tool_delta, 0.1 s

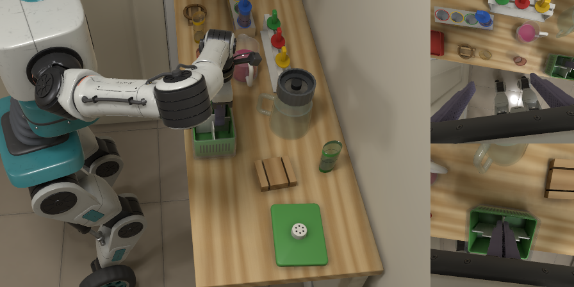R 12 1048 853, 1 100 0, 10 0 -99, 2. L -73 829 1147, 0 100 0, 40 0 -92, 128. Base. Camera 1118, 0 80 60, 100 0 0

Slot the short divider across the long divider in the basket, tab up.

R500500509500500500498 L500500500 B500500500
